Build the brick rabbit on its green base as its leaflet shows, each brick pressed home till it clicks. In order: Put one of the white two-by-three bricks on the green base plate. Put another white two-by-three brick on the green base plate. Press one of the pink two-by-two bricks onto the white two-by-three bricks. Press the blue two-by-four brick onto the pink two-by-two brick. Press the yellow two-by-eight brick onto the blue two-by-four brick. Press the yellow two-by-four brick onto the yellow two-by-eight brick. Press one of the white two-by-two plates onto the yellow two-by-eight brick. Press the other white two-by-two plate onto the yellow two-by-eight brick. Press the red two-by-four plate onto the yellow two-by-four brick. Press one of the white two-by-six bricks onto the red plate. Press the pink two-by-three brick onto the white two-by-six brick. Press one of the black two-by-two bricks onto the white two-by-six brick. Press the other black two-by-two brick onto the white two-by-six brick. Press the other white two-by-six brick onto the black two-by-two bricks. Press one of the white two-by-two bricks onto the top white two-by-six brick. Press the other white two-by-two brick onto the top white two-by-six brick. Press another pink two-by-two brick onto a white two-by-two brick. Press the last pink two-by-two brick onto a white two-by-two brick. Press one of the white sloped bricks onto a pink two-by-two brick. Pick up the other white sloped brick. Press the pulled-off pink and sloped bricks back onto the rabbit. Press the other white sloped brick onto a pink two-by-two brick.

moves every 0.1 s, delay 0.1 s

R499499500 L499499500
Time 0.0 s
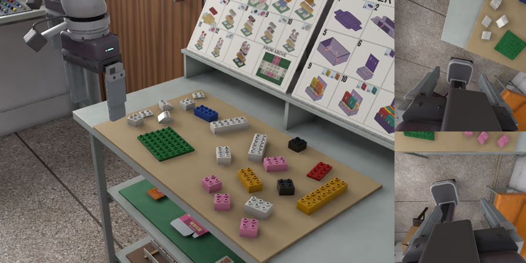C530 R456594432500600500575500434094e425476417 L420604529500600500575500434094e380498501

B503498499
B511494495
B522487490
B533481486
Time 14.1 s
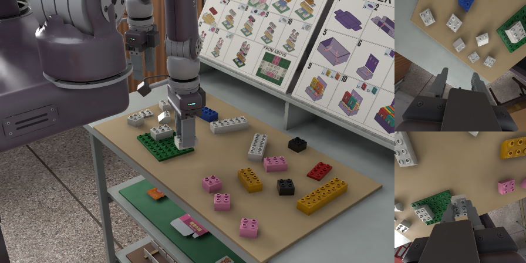C530 R489645490500600499539499408031e485519475 L461631557500600500461500408057e443510535

R483511522501490500500 L500499499
R490512512
R496508505
hold
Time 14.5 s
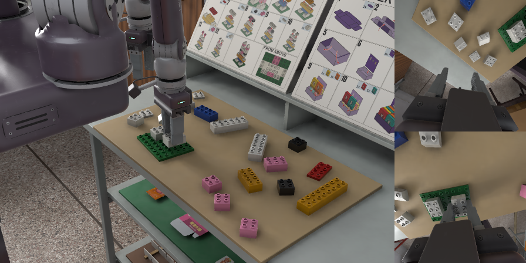C530 R483650498500600499550499413031e478524480 L461631557500600500461500408057e443510535

hold
hold
R500500499500499500500
hold
hold
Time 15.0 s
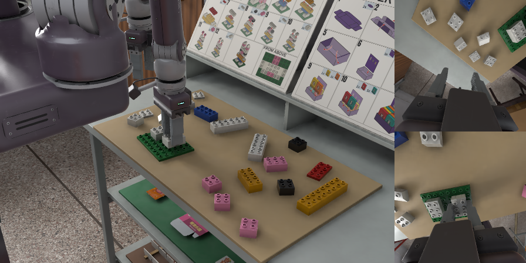C530 R483650499500600500551499414031e478525481 L461631557500600500461500408057e443510535

hold
hold
L500499498
R500499498 L501499497
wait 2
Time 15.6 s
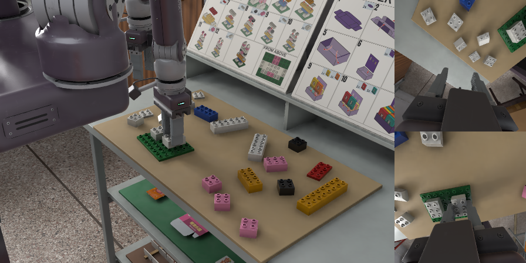C530 R483650499500600499551499414031e478525481 L461631557500600500461500408057e443510535

hold
R500502499
R499505499501500500500
R499505498
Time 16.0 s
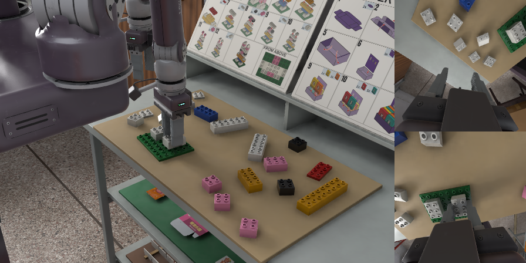C530 R483651499500600500551499414031e478526481 L461631557500600500461500408057e443510535

R499504498
R500502499
R501501500
R500501500
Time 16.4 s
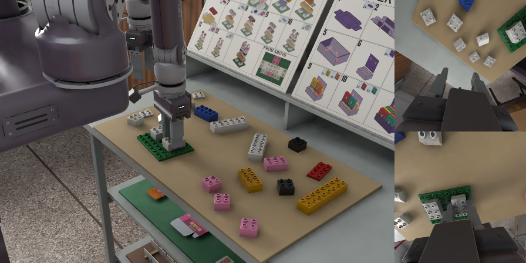C530 R483652498500600500551500414031e478527481 L461631557500600500461500408057e443510535

R499501500
R499501499
R499502497
R500505497
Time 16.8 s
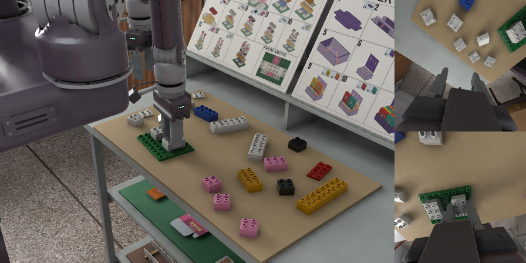C530 R483652499500600500551500414031e478527481 L461631557500600500461500408057e443510535

R500509497
R500510497
R500509497
R500506497
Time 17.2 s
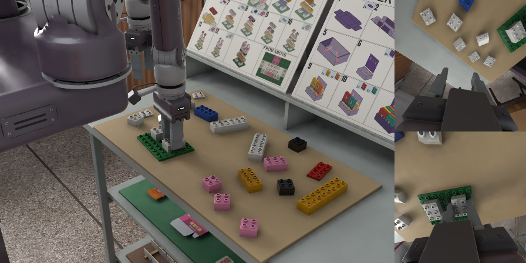C530 R483653499500600500551500414031e478528481 L461631557500600500461500408057e443510535

R500503497
R500502498
hold
hold
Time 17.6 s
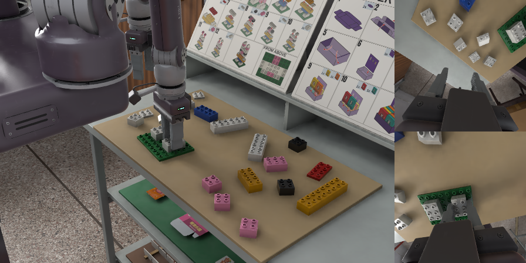C530 R483653499500600500551500414031e478528481 L461632557500600500461500408057e443510535

hold
R500502498500500500518
hold
hold
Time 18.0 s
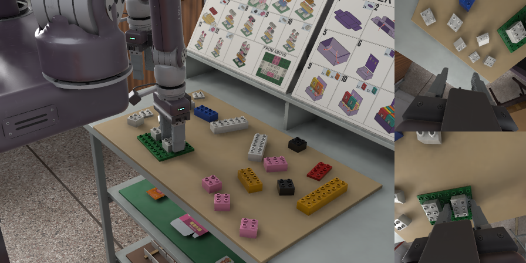C530 R483654499500600500551500414049e478528481 L461631557500600500461500408057e443510535

hold
R500497498
R500491497
R501484495499500500500
